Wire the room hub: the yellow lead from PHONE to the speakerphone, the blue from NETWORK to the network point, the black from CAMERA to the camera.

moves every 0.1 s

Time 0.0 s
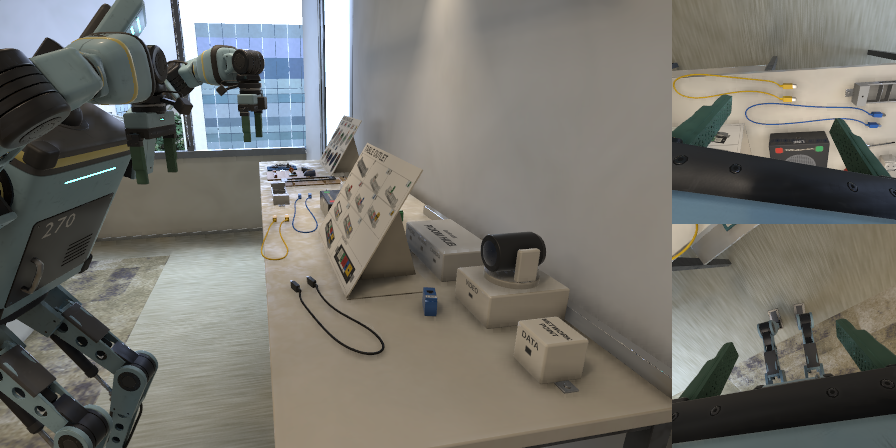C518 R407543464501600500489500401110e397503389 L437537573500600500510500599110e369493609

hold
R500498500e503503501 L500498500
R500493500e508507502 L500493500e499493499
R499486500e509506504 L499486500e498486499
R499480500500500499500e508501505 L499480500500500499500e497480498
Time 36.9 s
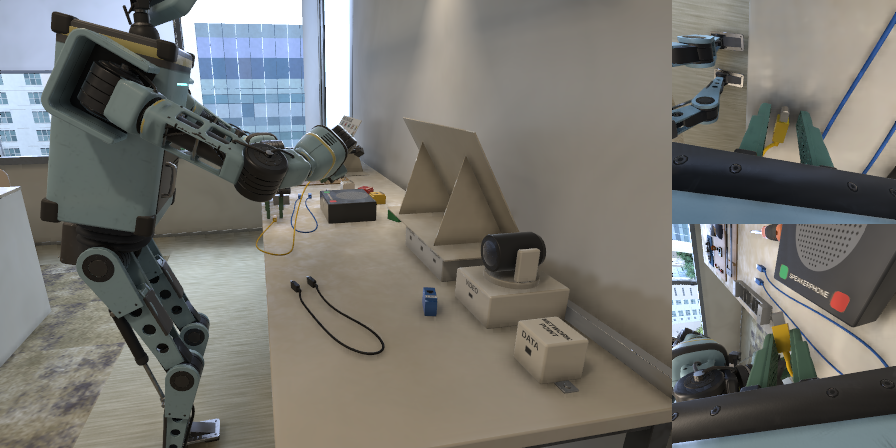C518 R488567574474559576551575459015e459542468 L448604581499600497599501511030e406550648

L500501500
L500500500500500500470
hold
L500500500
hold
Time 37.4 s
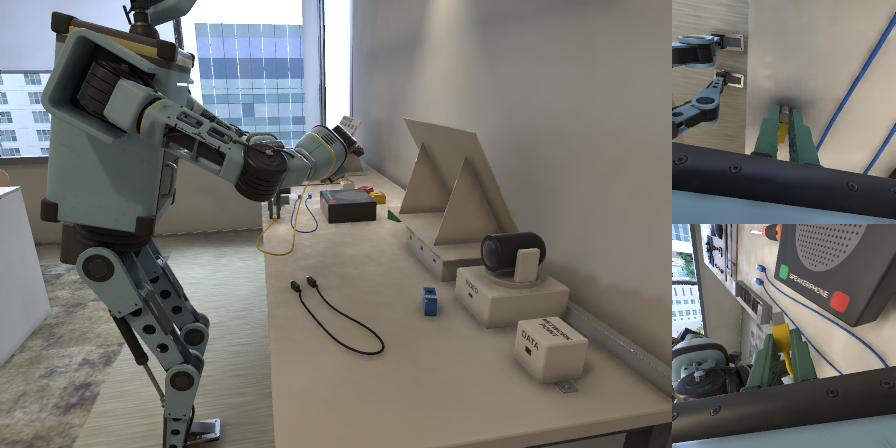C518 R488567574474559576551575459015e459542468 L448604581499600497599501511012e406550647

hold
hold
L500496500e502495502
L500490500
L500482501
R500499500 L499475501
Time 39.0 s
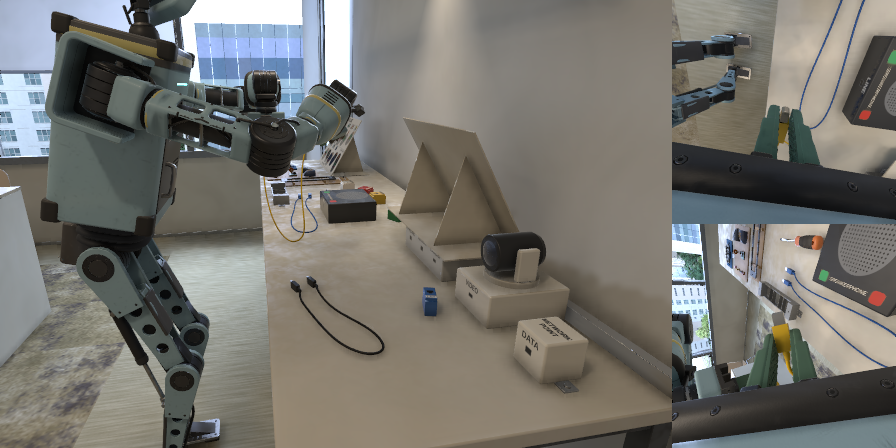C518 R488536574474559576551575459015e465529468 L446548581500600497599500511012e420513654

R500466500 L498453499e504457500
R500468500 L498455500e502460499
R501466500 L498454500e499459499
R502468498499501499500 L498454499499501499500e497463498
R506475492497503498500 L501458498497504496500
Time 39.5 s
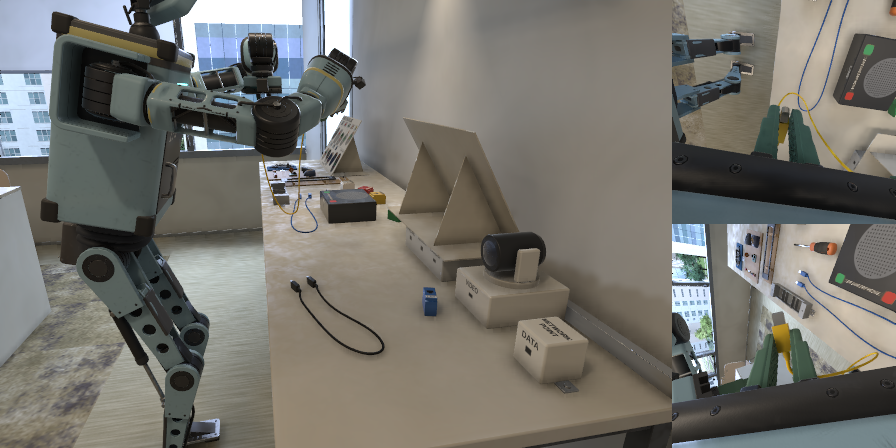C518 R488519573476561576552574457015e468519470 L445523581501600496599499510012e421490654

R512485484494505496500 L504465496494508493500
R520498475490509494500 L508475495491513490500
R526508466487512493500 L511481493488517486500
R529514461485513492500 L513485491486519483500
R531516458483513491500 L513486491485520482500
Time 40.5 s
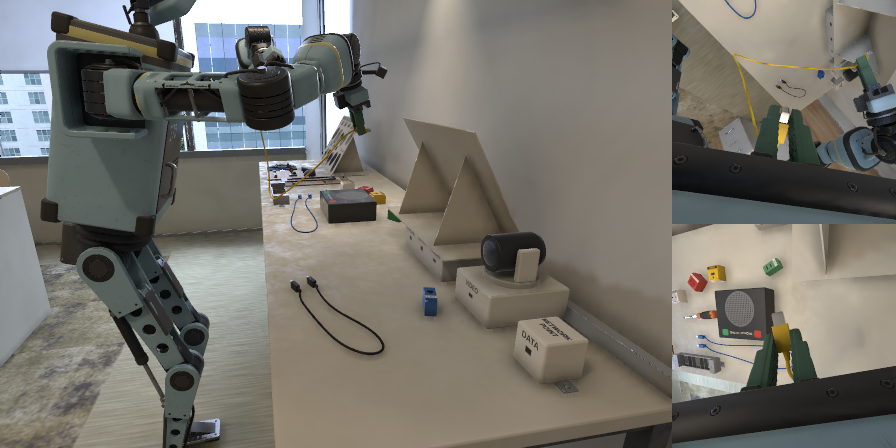C518 R517529533525591534535524409015e468505451 L456504572530573438571440463012e408502665

R530516458484513491500 L510486491485520483500
R528519461486512492500 L513492492487518485500
R524524465488510494500 L515501492489515487500
R519532472492507497500 L520514491492510491500
R515539479496504499500 L524525491496505495500
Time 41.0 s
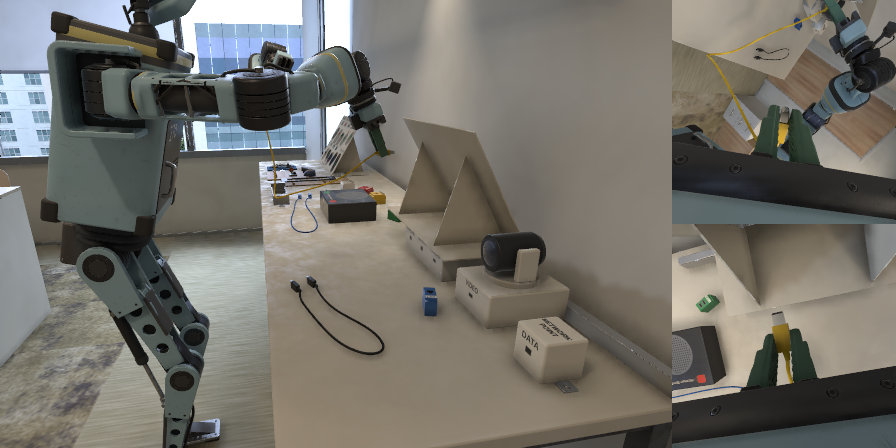C518 R530543514538592509519501402015e466505447 L465505568524552418544419462012e408515664

R512544484498502500500 L527533491498502498500
R510546486 L529537492
R508546488 L529538492
R508543489500500501500 L527536492
R507540490 L525533492
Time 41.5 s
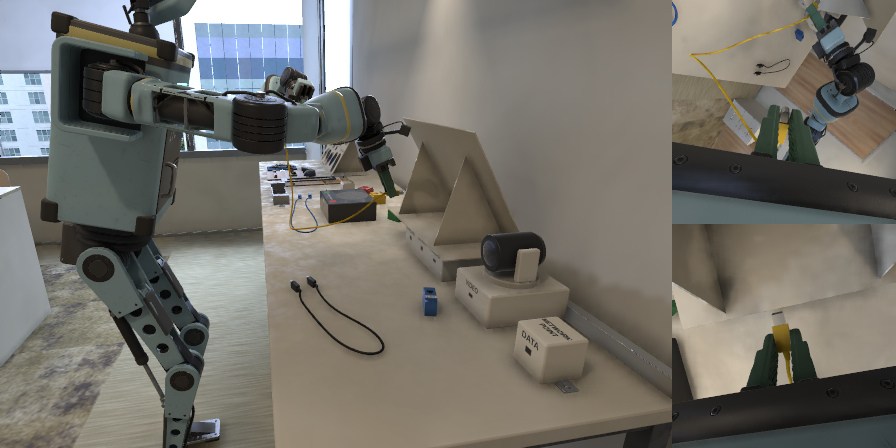C518 R536567507537593507518500402015e465516445 L480525563524550417543418463012e413527656

R506536491500499501500 L522530493
R505527493 L516522495
R503516496500500500500 L510514498
R501507498 L505506499
L501502500
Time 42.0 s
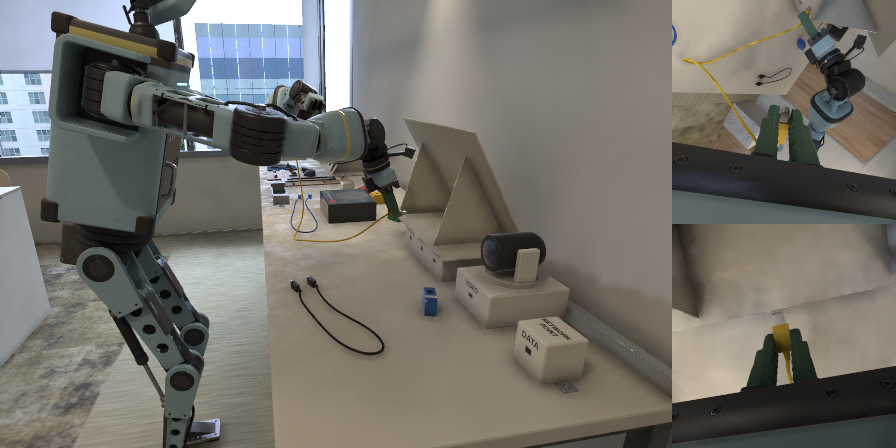C518 R537577504537593507518500402015e464521445 L486533561524550417543418463012e416532652

hold
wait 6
R500501501
R499506503
R498512505
R498522509500501501500
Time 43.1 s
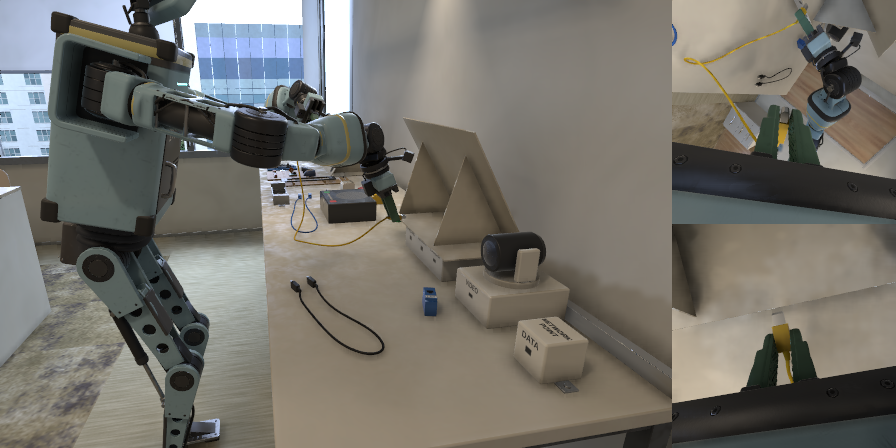C518 R537581506537593507518500402015e464522446 L486533561524551417543418463012e416532652

R498529512
R498531511
R499527507
R499520503
R499513501
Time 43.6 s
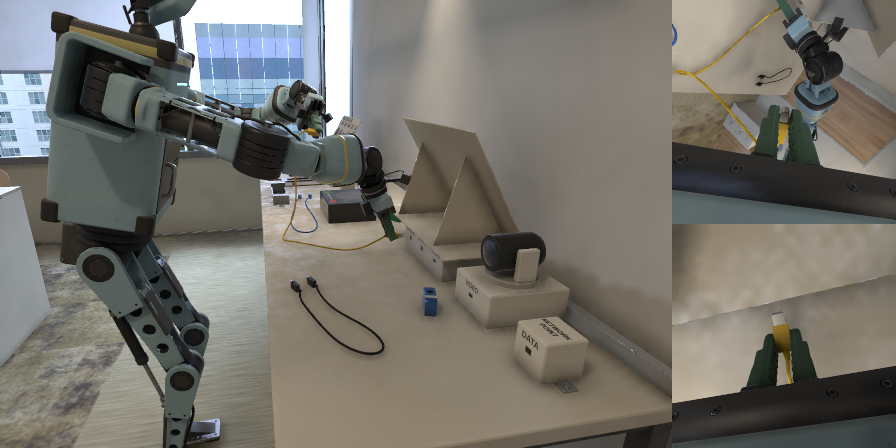C518 R536595510536593507517500402015e463529452 L486533561524551417543418463012e416532652

R500506500
hold
hold
R500500500
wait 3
R502500498
R504500497
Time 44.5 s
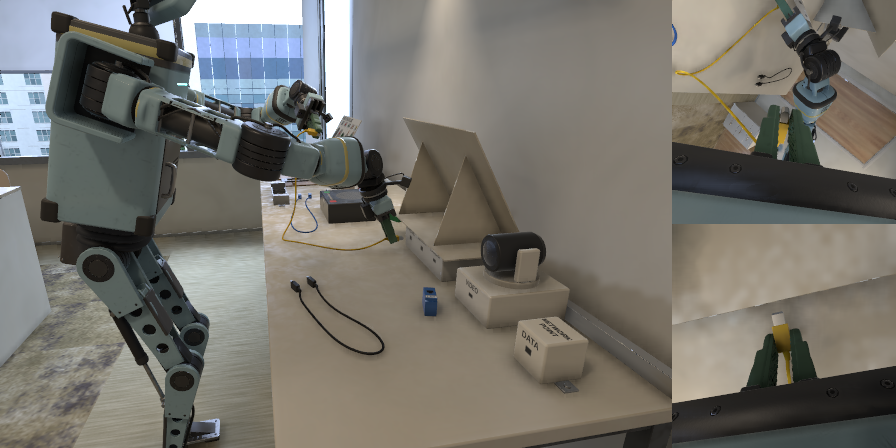C518 R537596509536593507517500402015e463529453 L486533561524550417543418463012e416532652

R505499497500501500500
R505499497
R505499497500501500500
R505500498
R505500499
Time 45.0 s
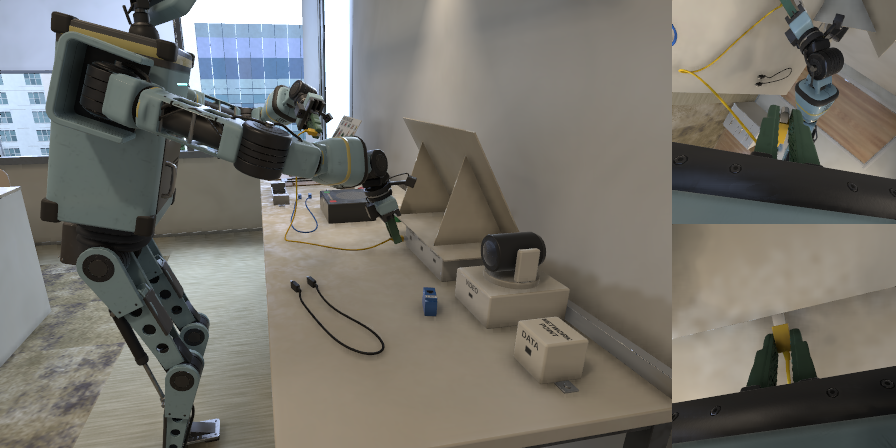C518 R540596508536593506516500401015e464529454 L486533561524550417543418463012e416532652

R505500501
R506499502
R506500501
R505500500
R505500501
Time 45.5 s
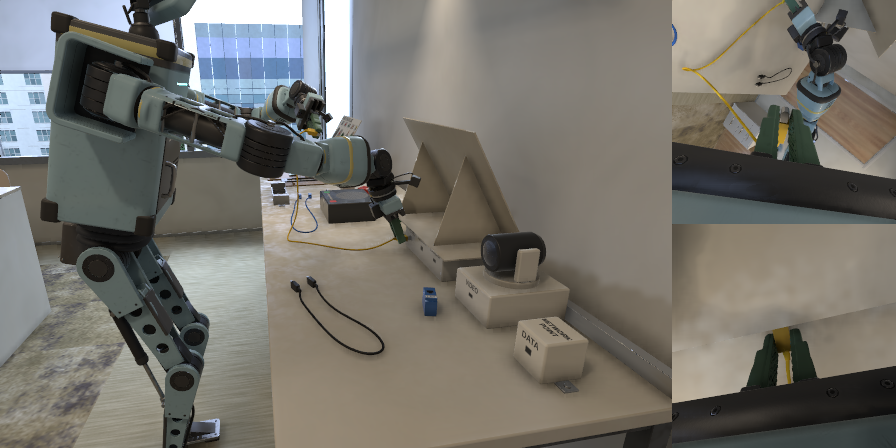C518 R542596508536593506516501401015e464529457 L486533561524550417543418463012e416532652

R507500501
R508500501
R508500501
R508500501
R510500501
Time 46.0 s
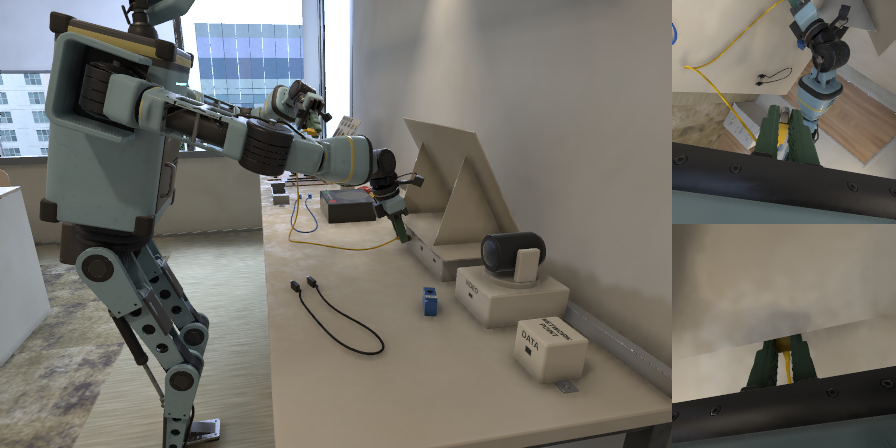C518 R544596509535593506516500401015e465528460 L485533561524550417543418463012e416532652

R512501501
R510500501
R510500501 L502501500
hold
hold
hold
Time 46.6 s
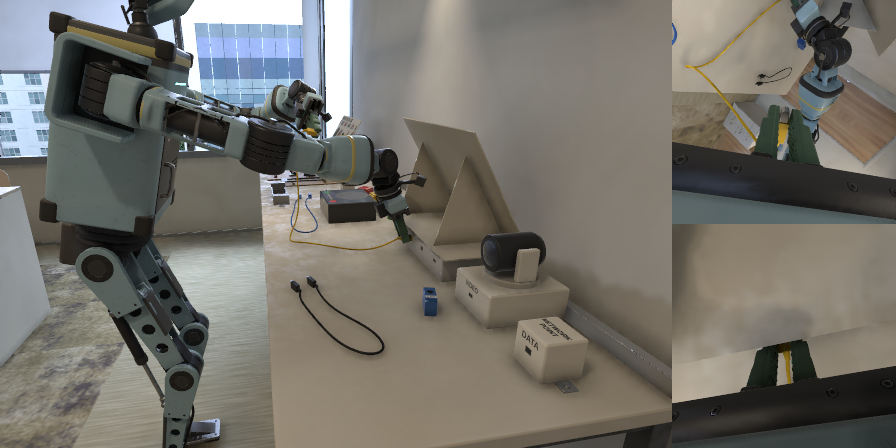C518 R545596509534594506516500401015e465528462 L485533561524550417543418462012e416532652

R504500500
R500500499
R499500499
hold
R499500500
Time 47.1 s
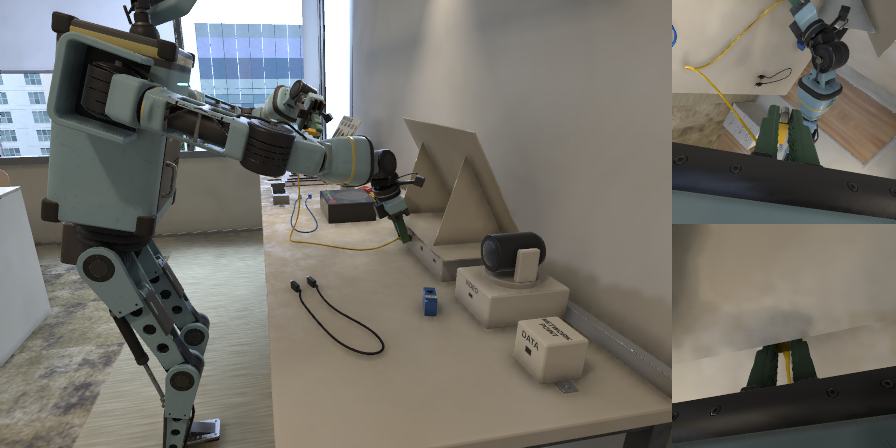C518 R545596509536593507517501401015e465528460 L486533561524550417543418463012e416532652

hold
hold
hold
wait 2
R499500499500500501517
hold
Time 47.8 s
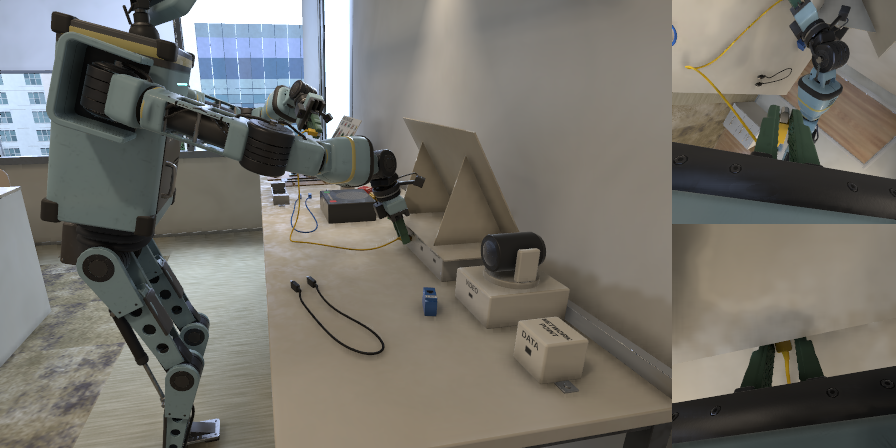C518 R545596509536593507516501401030e465529460 L486533561524550417543418463012e416532652

hold
hold
R499499500
R498496500
R497492499
R495486499
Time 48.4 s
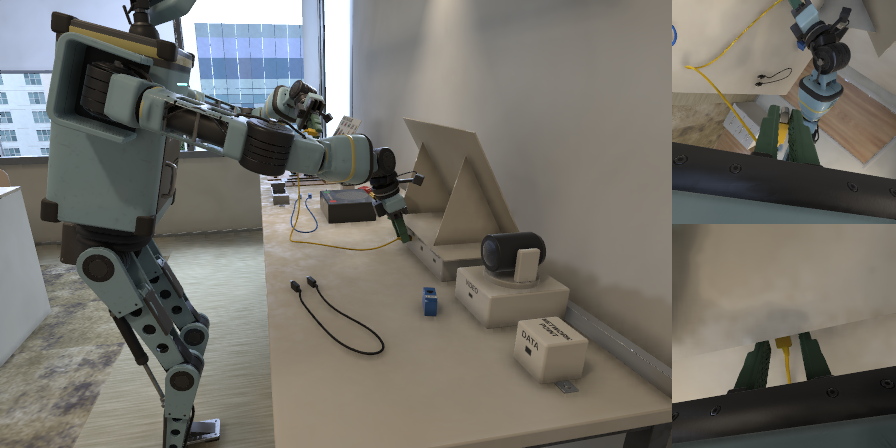C518 R544594509536593507516501401032e465528458 L486533561524550417543418463012e416532652

R492481500
R488473504
R484466508 L500501500
R480461514501500501500 L503504499
R476461518504499502500 L508508498501500499500
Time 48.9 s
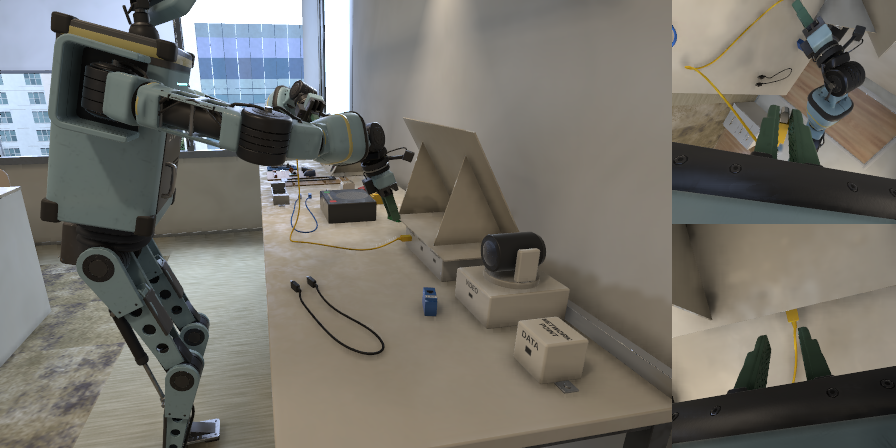C518 R536578512536593507516501401032e465521451 L487534561524550417543418463012e416532651

R473463521508497502500 L514516495501501498500e507503492
R470466522511496504500 L520524493501501498500
R467466523515495505500 L527532491502501497500
R464464525518494506500 L533537490502500496500
R463466525519494506500 L533538489502500496500
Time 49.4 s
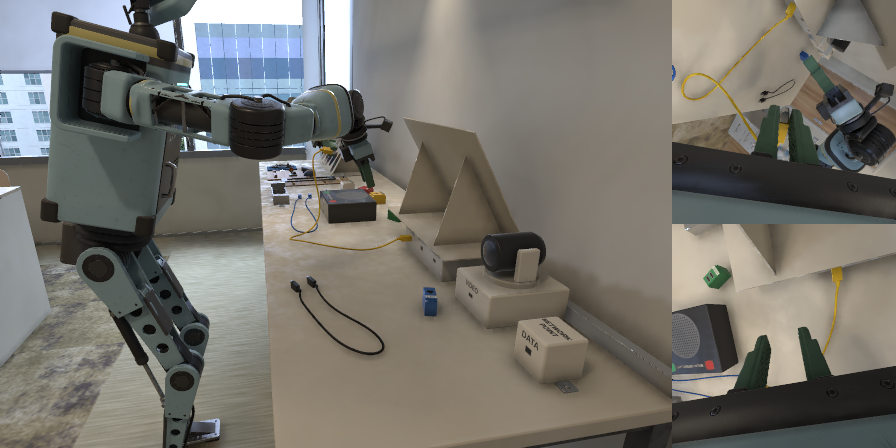C518 R519558524528591531523525406032e463517442 L499548557525551418539417460012e422537642

R465468524518494506500 L532537489502500497500
R469474524516494506500 L529533491502500497500
R475483524514495505500 L524528493501500497500
R484498523510496503500 L516519496501500498500
R493510521506498502500 L509511497501500499500
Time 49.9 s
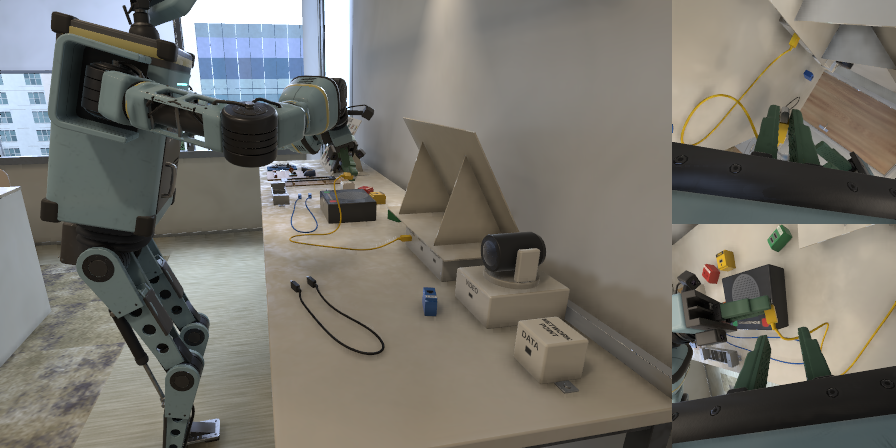C518 R505548537517581556529550419032e461520439 L512564552526552419534416457012e428541629

R500516518 L504504499501500499500
R502518515
R503514511 L500500500
R502510506
R501504503
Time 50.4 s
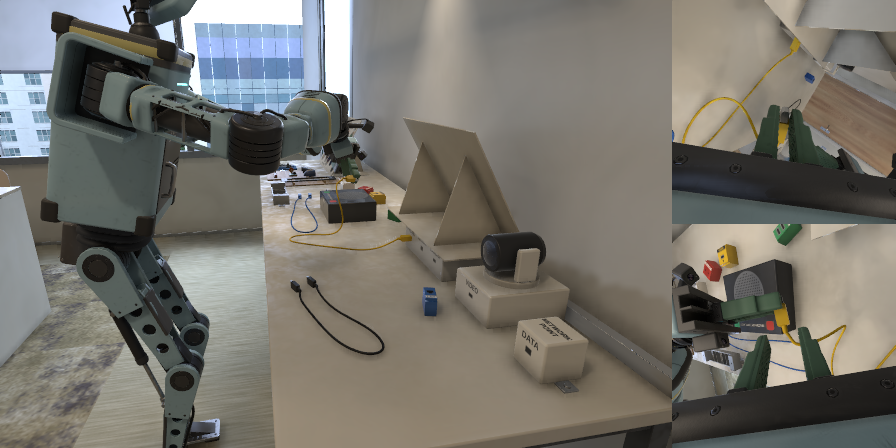C518 R505555544516580558528553420032e462524444 L513566552527553419533416456012e428541628

R500501501
hold
hold
R502503502501499499500
R504506505
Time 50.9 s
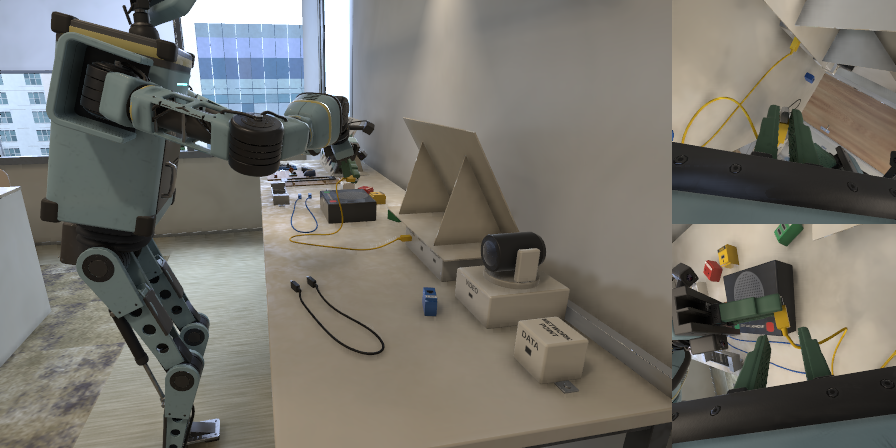C518 R506557545516579559529553420032e462525445 L513566552526553419533416456012e428541628

R506509508501499499500
R506512510
R504513510501500500500
R503512510
R502510507
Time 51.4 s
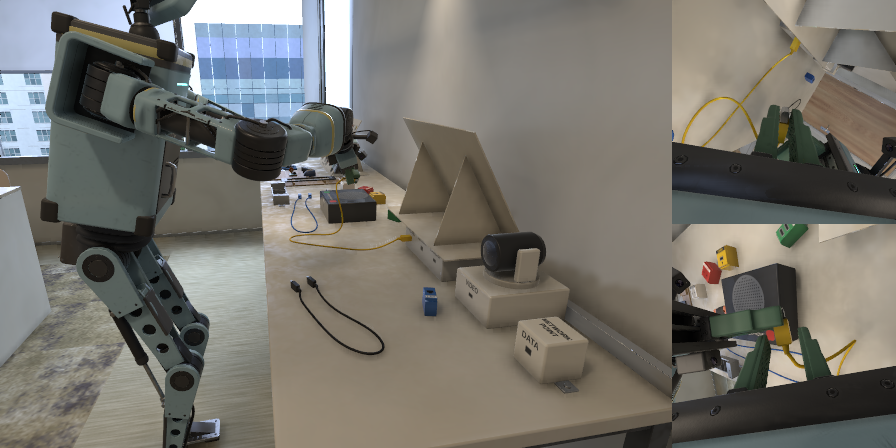C518 R509563550516578560530554421032e463528449 L513566552526553419533416456012e428541628

R501507505
R501503503
hold
R500500500
R500500499500500500468
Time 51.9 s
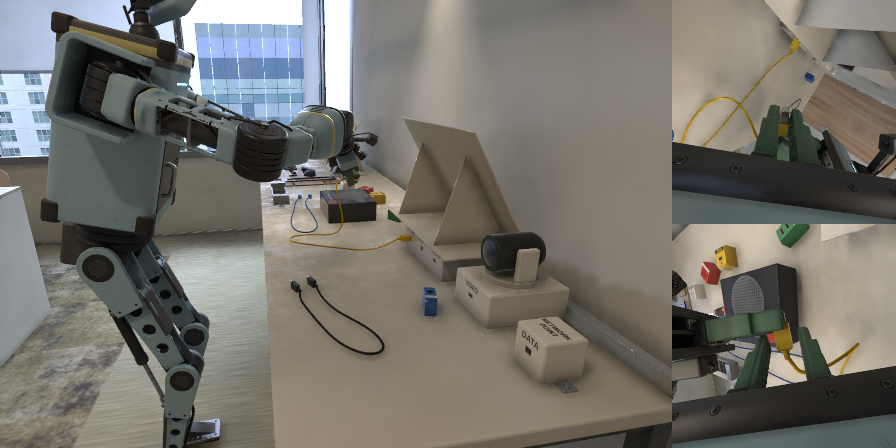C518 R509564551516578560530554421032e463529451 L513566552526553419533416456012e428541628

hold
hold
hold
hold
hold
L500500500500500500518
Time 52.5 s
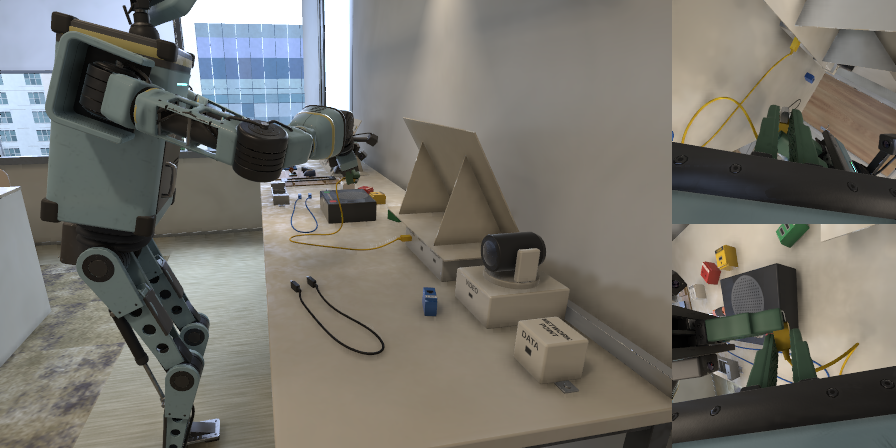C518 R509564551516578560530554421015e463529451 L513566552526553419533416457013e428541628

hold
hold
hold
L500499502
L499497504
L497494508
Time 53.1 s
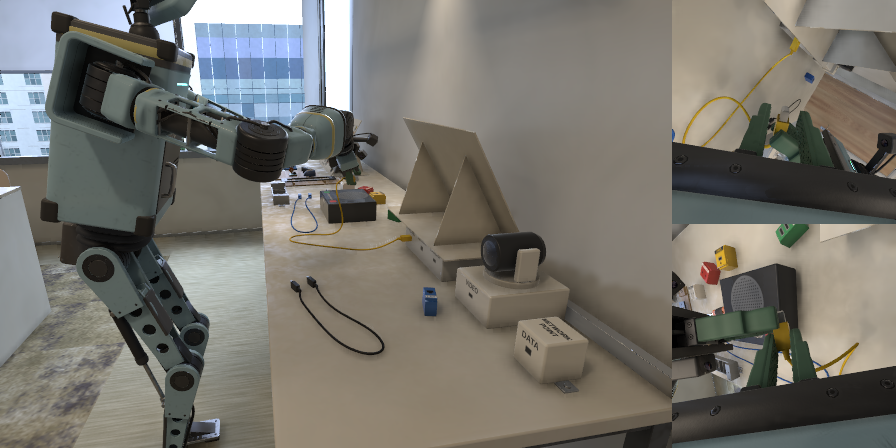C518 R509564551516578560530554421015e463529451 L513565553527553419533416457030e428541628

L496492513e496495513
R497502502498501499500 L495490518e495494516
R494504504496502497500 L494488519e493495516
R488506507492503495500 L494487518
R481509510487505493500 L495489516
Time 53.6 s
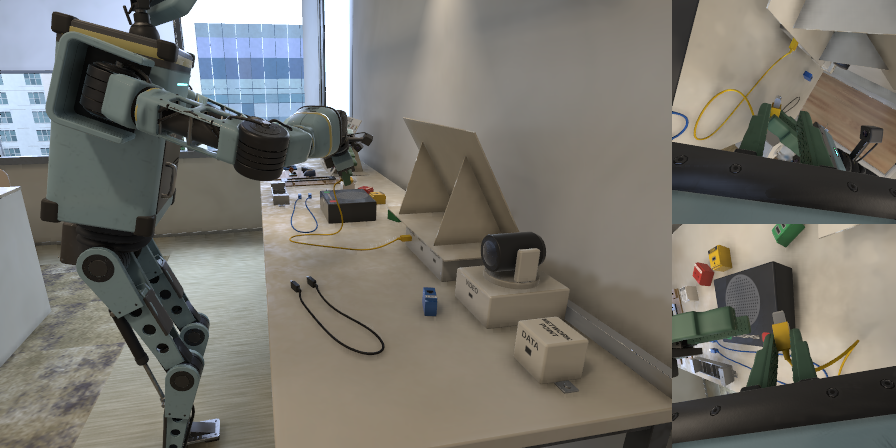C518 R506566552521581554530547417015e464528452 L511559561527553419533416457030e425539636

R474514514482508490500 L495492513
R469517517478510487500 L496494512
R468517519478510487500 L498497511502500501470
R470517520481508489500 L501503513506500503500
R474518523487506492500 L505512514510500507500
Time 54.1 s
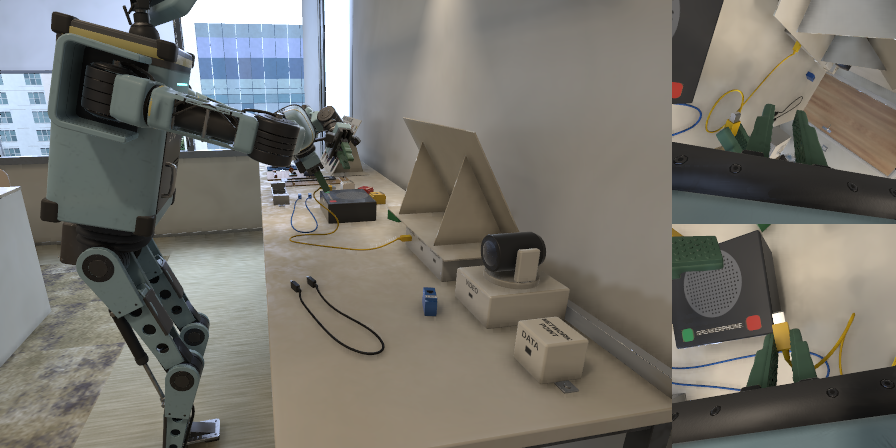C518 R491574562545588518521509403015e466526475 L509557568526556421535419453014e424536640

R477521526492504495500 L508521515515500510500
R480522526495502498500 L509525516518500511500
R484520524 L510524517518500511500
R488515520 L508520514515500509500
R492511514 L505514509510500506500
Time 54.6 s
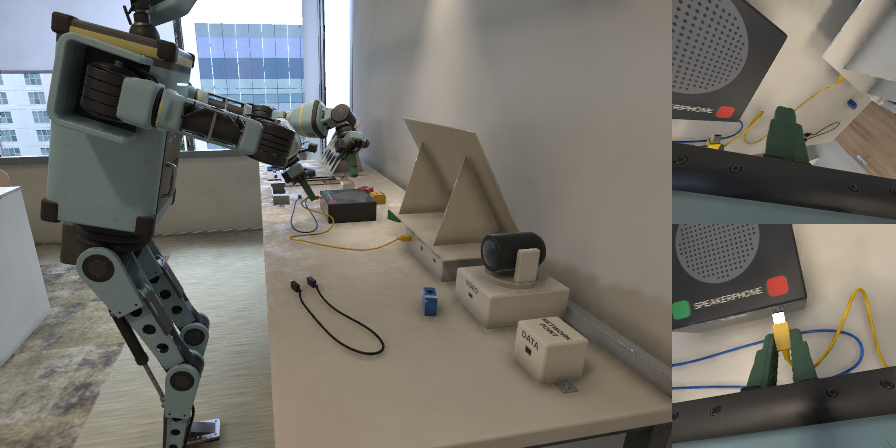C518 R481585575549587508517499401015e461531494 L514569577513580441548443433000e433528632

R496506508 L503508505506500504500
hold
hold
hold
R498502505 L500505501
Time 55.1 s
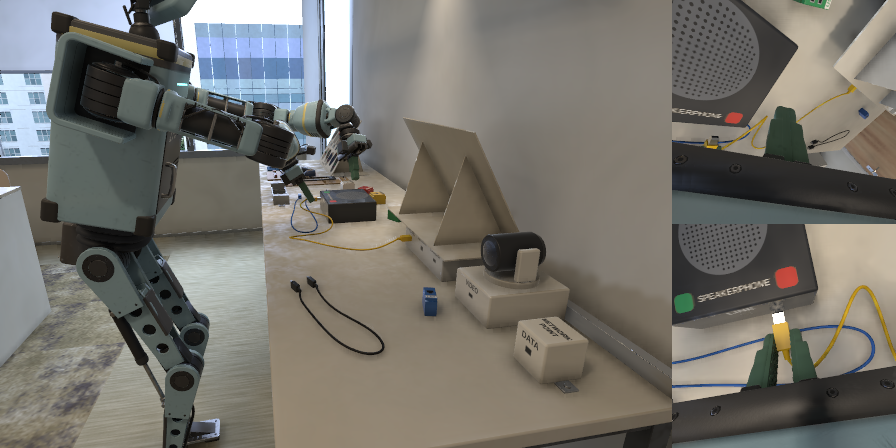C518 R480586577549587508517500402015e460532496 L514571578510583446550449430000e435526629

R496505512501500500500 L500510501
R494509521 L500516501
R493511526 L500519502501500499500
R493514524501499500500 L500521502
R495516519 L500519501e500504497
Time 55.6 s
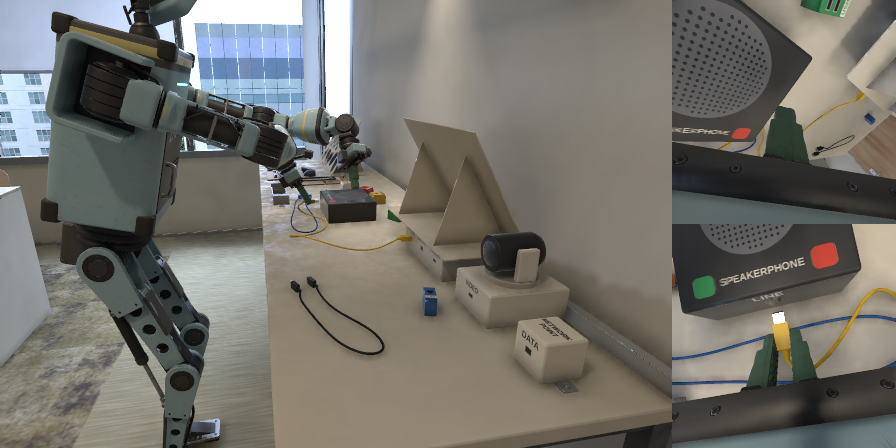C518 R477592588549587509518501402015e455533506 L514579579510584446549449430000e434530628

R498515510 L500514500
R499511504e493508504 L501508500
R500506501 L500504500
hold
hold
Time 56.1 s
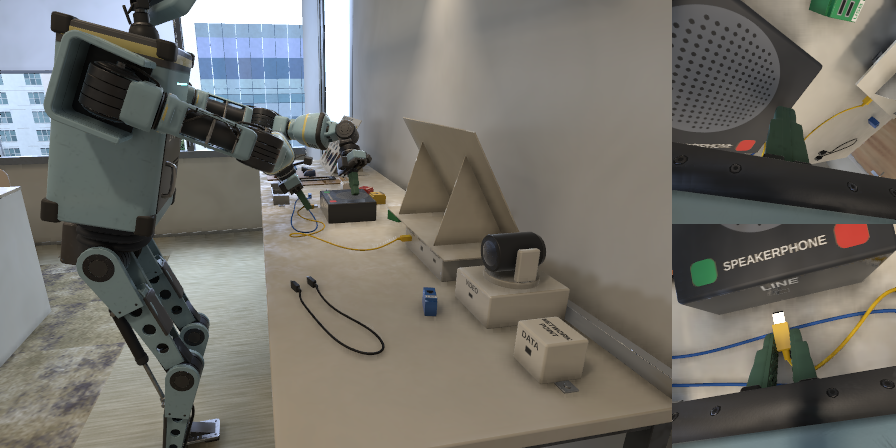C518 R477597591549587510518501402015e452536509 L514584579510584446549449430000e434531627

hold
L500502500
L500504500
L500506500
L500507500
L500507500
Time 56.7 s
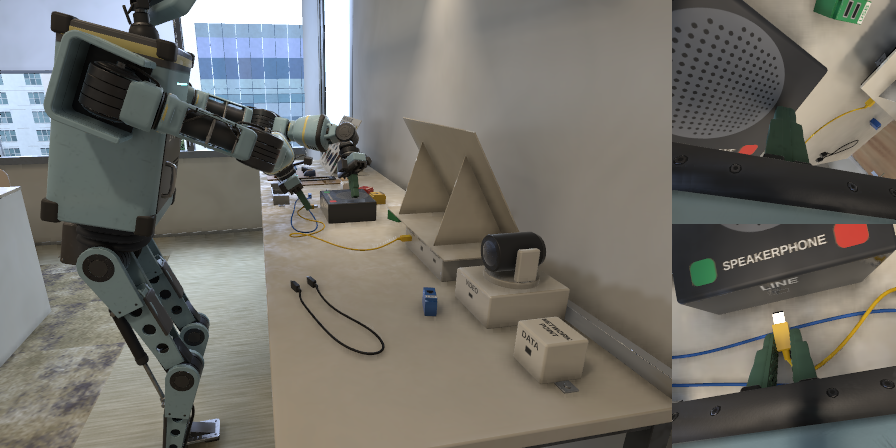C518 R477597591549587510518501402015e452536509 L514586579510584446549449430000e434532626

L500507500
L500507500
L500508500
L500509500
hold
hold
